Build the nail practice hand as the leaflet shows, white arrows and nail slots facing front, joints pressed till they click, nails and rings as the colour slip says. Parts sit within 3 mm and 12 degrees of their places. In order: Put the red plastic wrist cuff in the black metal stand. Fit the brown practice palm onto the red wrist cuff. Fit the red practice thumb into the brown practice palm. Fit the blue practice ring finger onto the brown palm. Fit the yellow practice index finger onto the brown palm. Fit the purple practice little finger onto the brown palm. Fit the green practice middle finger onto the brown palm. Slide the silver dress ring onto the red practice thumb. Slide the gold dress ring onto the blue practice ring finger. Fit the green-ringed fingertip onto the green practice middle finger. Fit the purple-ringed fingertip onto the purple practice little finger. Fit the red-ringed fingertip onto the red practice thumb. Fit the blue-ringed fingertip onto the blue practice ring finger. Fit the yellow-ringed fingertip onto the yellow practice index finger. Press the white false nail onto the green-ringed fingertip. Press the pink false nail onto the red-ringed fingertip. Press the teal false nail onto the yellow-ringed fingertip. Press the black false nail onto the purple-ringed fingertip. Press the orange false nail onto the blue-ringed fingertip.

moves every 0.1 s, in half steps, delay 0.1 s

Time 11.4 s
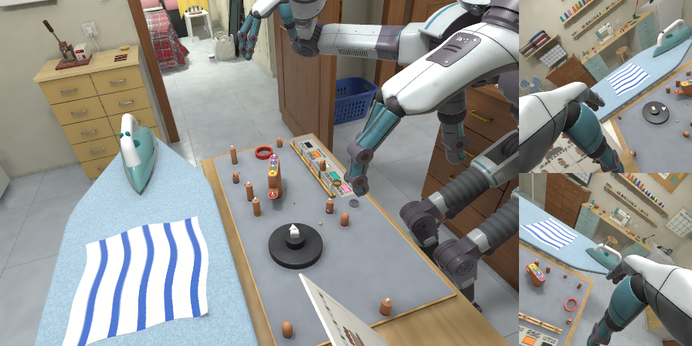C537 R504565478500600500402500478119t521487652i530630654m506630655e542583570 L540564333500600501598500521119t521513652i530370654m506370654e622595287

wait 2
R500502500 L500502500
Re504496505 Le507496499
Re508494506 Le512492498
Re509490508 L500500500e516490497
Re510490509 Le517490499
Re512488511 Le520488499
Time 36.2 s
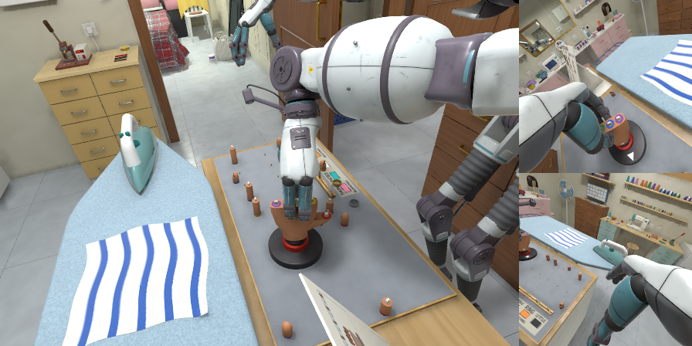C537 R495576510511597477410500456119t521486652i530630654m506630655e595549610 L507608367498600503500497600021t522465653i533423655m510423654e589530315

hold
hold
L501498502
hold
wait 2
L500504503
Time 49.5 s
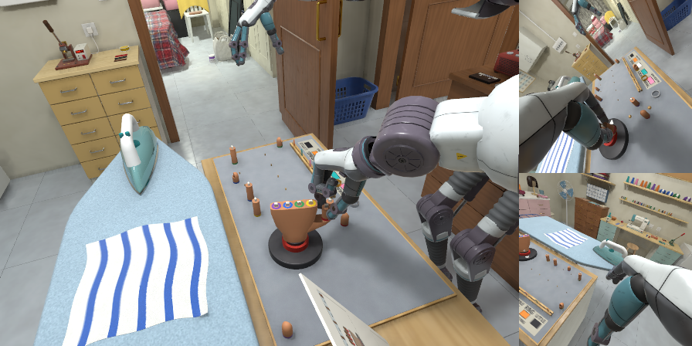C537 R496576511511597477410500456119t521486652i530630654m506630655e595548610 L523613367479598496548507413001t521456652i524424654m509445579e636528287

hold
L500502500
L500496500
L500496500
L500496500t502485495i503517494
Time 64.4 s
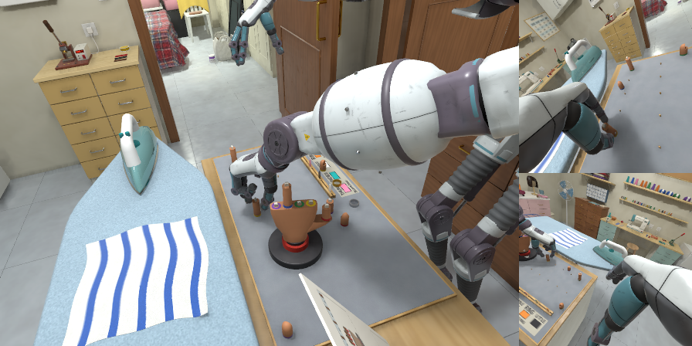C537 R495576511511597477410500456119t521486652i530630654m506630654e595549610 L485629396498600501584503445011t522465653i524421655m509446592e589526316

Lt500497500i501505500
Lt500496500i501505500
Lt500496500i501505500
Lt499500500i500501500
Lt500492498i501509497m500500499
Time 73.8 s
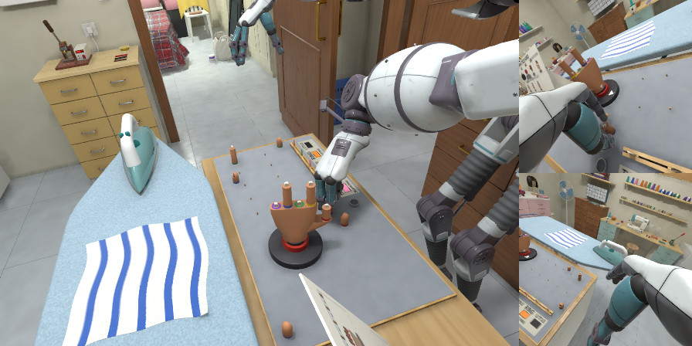C537 R495577510512597477410500456119t521486652i530630654m506630654e595549610 L530632393499600498558502582014t521466654i523416655m509446592e585529320

Lt500495500i500505500
Lt500495500i501505500
Lt500495500i501505500
Lt500495500i501505500
Lt500499500i500501500
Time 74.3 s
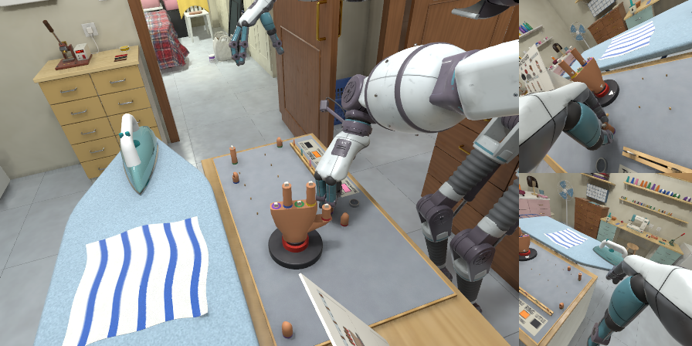C537 R495577511512597477410500456119t521486652i530630654m506630654e595549610 L530632393499600498558502582004t521459654i524422655m509446592e585529320

Lt501491497i501508497m500500499
Lt502483494i503516494m500501496
Lt503477491i504522492
L500498500t502478492m500500496
L500486500m500500496
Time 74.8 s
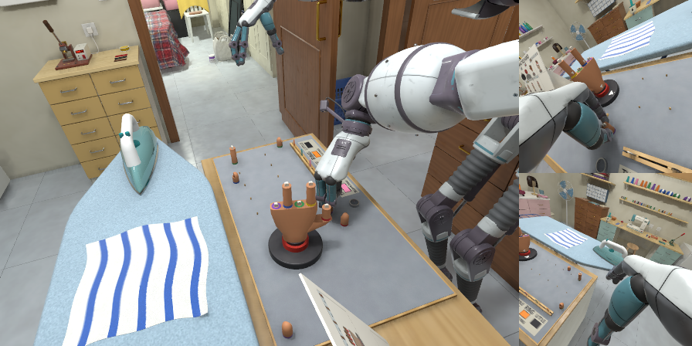C537 R495577511512597477410500456119t521486652i530630654m506630654e595549610 L530632393499600498558502582001t522456653i525424654m509446588e585529320

L500470500m500500496e505478496
L495450497500508500500m500500496e514460489
L491436492500522500500e529450476
L482432484500542500500m500500496e551446458
L472434476500560500500e571448444
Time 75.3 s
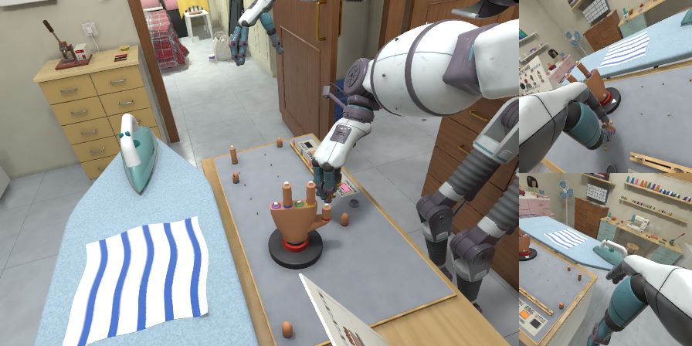C537 R495577511512597477410500456119t521486652i530630654m506630654e595549610 L528620392499600498569502572001t521456653i525424654m509446583e590519315

L466438471501572502500e587454436
L464440470501574502500t503479492m500499498e594460435
L464442470501574502500e594468441
L464440470501574502500e587470451
Re500500500 L466446471503574500500e577474462
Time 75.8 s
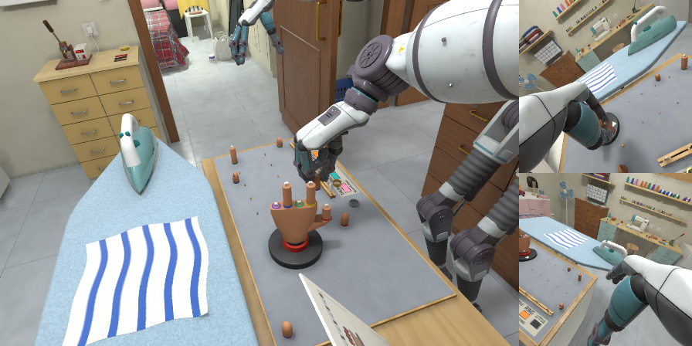C537 R496577510512597477410500456119t521486652i530630654m506630654e595549610 L520605385498600498599502516001t522456653i525424654m509445579e611509301

L466446471503572500500e564468473
L470452476503562500500e542460488
L472456479504554502500e527458498
L476462481503548500500e518468500
L476462481503546500500e513498494
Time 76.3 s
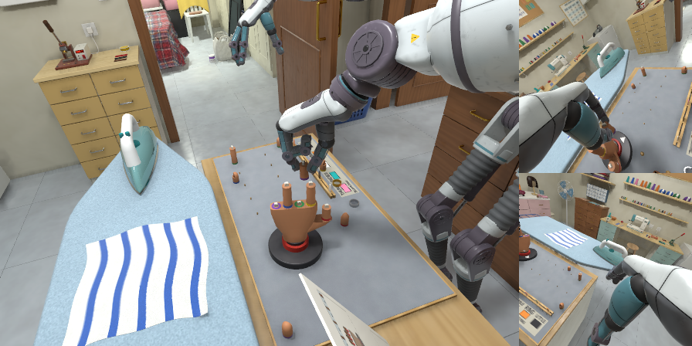C537 R495576511511597477410500456119t521486652i530630654m506630654e595548610 L512593379498600500593502464001t522456652i525424654m509445579e620499299

L476466481503546500500e508536485
L476464481503544500500e503560482
L476468478502548499500e493576482
L472470476502554499500e482586491
L470472476502560499500e464578504
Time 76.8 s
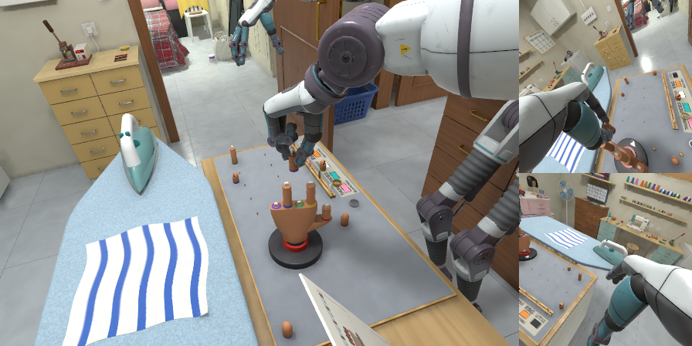C537 R496577510512597477410500456119t521486652i530630654m506630654e595549610 L506584374498600502570503428001t522456652i525424654m509445579e620514295

L468478474502566499500e450554518
L467494473502572499500t504479493i502522492m500499499e435542531
L464508473500574500500e421536542
L464522475499568498500e419532549
L476550484499546498500e438532538
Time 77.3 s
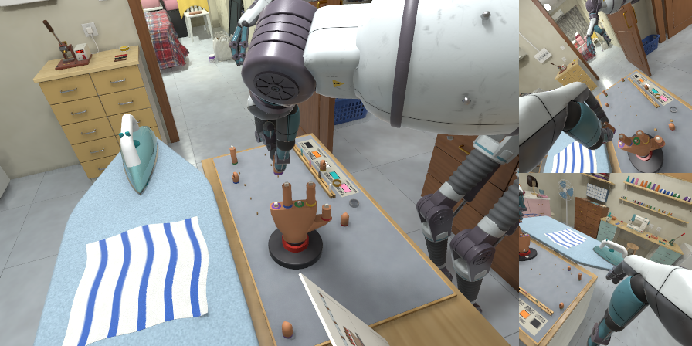C537 R495577510512597477410500456119t521486652i530630654m506630654e595549610 L498582368498600504516504401001t523456653i524424654m509444578e604525303

L488570492499522498500e468532521
L499572496
L500550500499502498500
L503528500
hold
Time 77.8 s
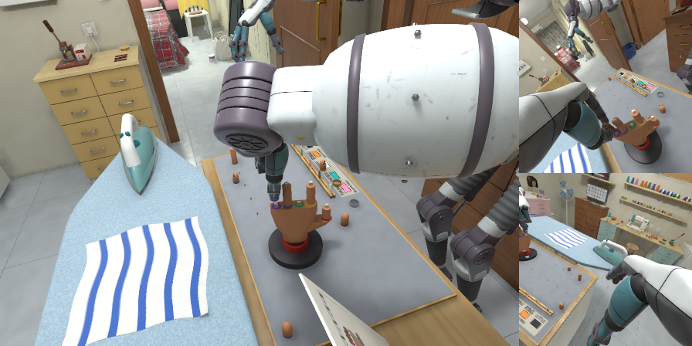C537 R496576510511597477410500456119t521486652i530630654m506630654e595549610 L496596367500600504506504400001t523456653i524424654m509444578e600532306

hold
L500500500
hold
L500500500500506500500t501479492
L500500500500512500500
L500502503501514502500
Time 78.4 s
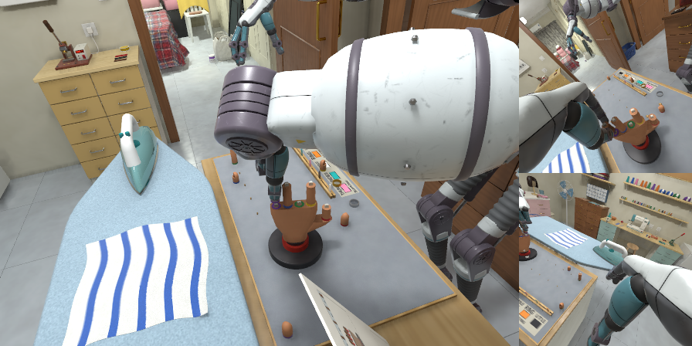C537 R495576510511597477410500456119t521486652i530630654m506630654e595549610 L496596367500600503503503400001t523456653i524424654m509444578e599532307

L501502502501514502500
L500502500500514500500
L502502499500514500500
L501502502502514499500e486498511
L501504502502512499500
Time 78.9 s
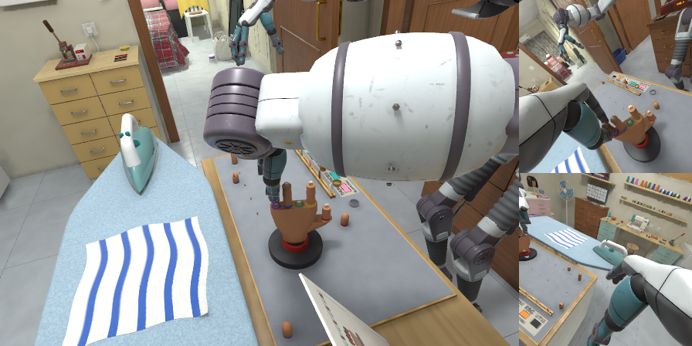C537 R495576511511597477410500456119t521486652i530630654m506630654e595549610 L497597367500600504491504401001t523456653i524424654m509444578e596534309

L498506501500508500500
L500512500t501480493i504522492
L500512500
L500510500
hold
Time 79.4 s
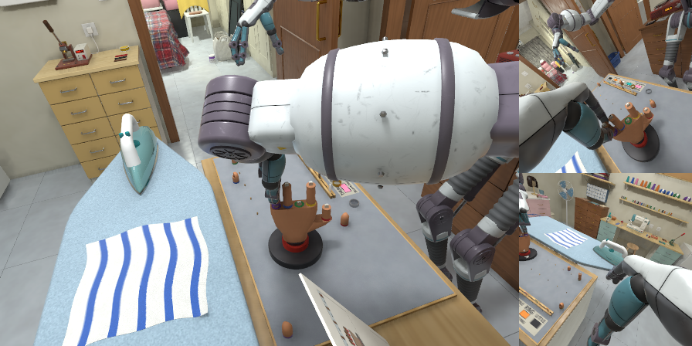C537 R495577511512597477410500456119t521486652i530630654m506630654e595549610 L497599367500600505486505401001t523456653i524424654m509444578e595534310

L500502500
hold
hold
L500504500
L500508500500498500500
L500512500500496500500
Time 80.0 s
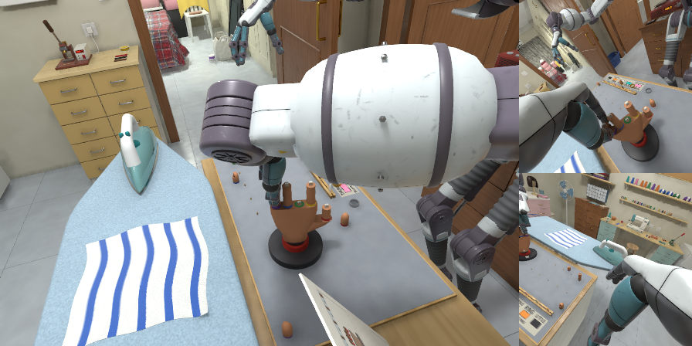C537 R495577511511597477410500456119t521486652i530630654m506630654e595549610 L497600367500600505487505401001t523456653i524424654m509444578e595535310

L500510500501496502500
L500510500t500480493
hold
L500502500
L500496500
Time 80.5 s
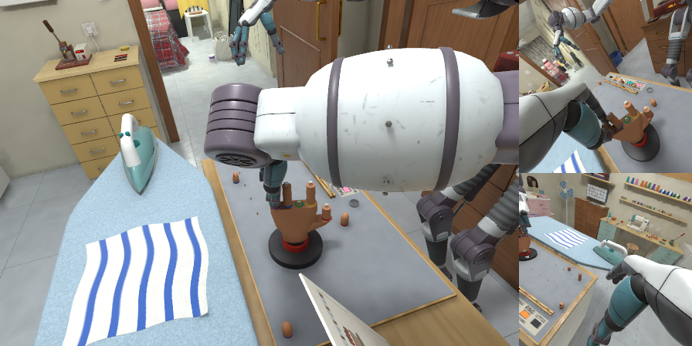C537 R496577511511597477410500456119t521486652i530630654m506630654e595549610 L497600367499600505488505401001t522456653i524424654m509444578e596535309

L500496500
Lt500485495i502517494
L500496500t500495499i501506499
Lt500501500i501500500
Li500499500
hold
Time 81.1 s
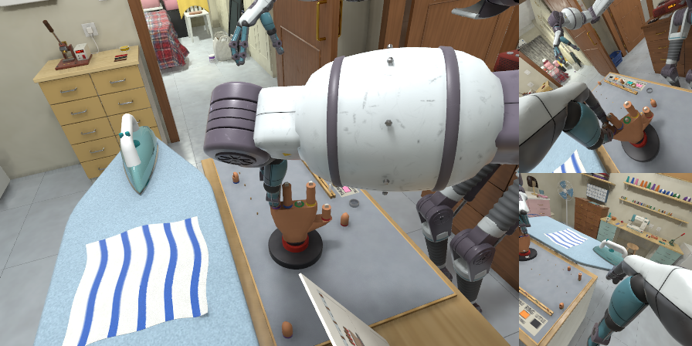C537 R495576511511597477410500456119t521486652i530630654m506630654e595549610 L497600367499600505488505401004t522458653i524423655m509444578e596535309

Lt500500499i500499500
Lt500502500i500497500
Lt500509500i499493500m500501504
Lt499511500i498492500m500502508
Lt499508500i499495500m500501510
Li500499500m500501509
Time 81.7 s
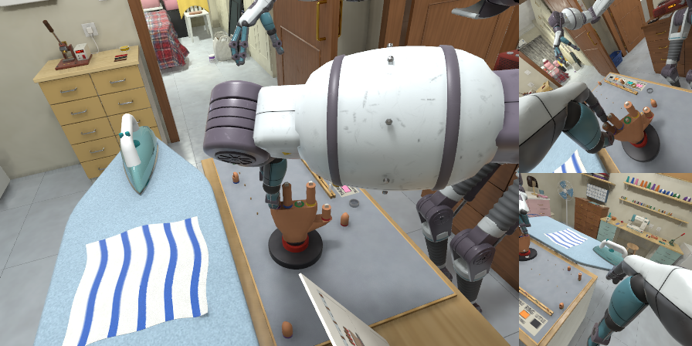C537 R495577511512597477410500456119t521486652i530630654m506630654e595549610 L497600367499600505488505401017t522467653i523414655m509446584e596535309

Li500501500m500500503
Lm500500503
Lm500499503
hold
hold
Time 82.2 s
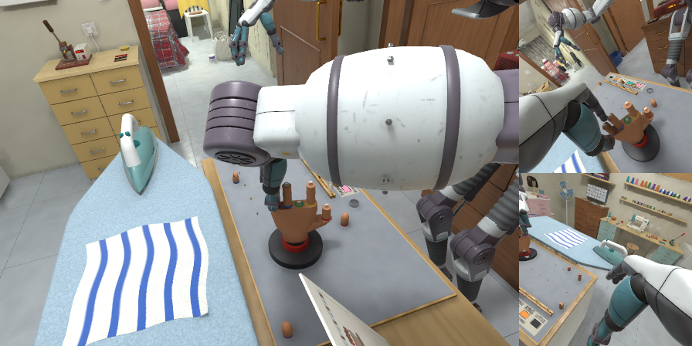C537 R495577511512597477410500456119t521486652i530630654m506630654e595549610 L497600367499600505488505401019t521469653i523415655m509446592e596535309

L500478500e496484501
L498458504500496500500
L489444527500482500500
L483454555500466500500
L476476580500450500500e503472497
